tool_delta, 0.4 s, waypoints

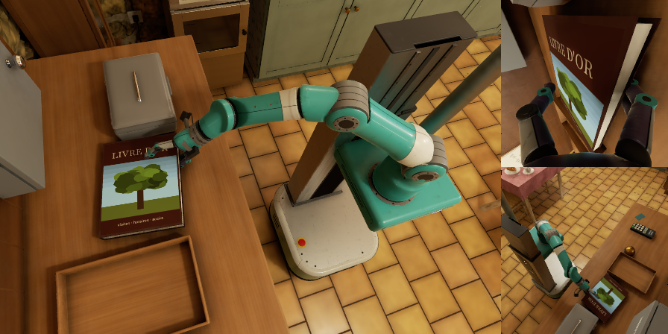R -174 738 375, -74 63 -22, 61 77 17, 79, tips 0 -48 123, 10 45 123, -10 45 123. Camera 783, 7 90 44, 100 -8 0

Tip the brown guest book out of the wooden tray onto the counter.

R500515491486500500527t500484500i500537489m500538489
